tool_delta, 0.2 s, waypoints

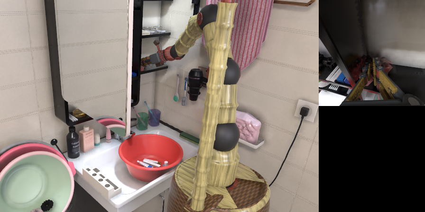R -97 445 1600, -78 42 47, 52 0 86, 4. Camera 971, 3 40 92, 100 -6 0

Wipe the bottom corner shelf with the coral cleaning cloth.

R487494482501499500496
